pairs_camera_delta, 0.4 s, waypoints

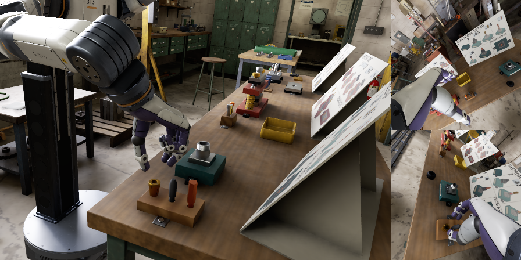R -68 55 540, -9 93 36, 76 -17 63, 32, tips 15 23 124, 24 70 125, 6 70 125, -10 40 66, -22 39 59. L 16 -404 837, -10 93 36, -93 -21 29, 96, tips 15 12 123, 21 -106 124, 4 -106 125, -13 -107 122, -28 -104 102. Camera 1192, 10 -93 -36

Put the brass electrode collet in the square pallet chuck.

R: position x=-7 y=+38 z=+10 rotation rx=+0.3 ry=-4.1 rz=-1.3 thumb thumb_x=+0 thumb_y=+0 thumb_z=+0 index index_x=+0 index_y=+0 index_z=+0 middle middle_x=+0 middle_y=+1 middle_z=+0 ring ring_x=+0 ring_y=+0 ring_z=+0 little little_x=+0 little_y=+0 little_z=+0 | L: position x=+0 y=+0 z=+1
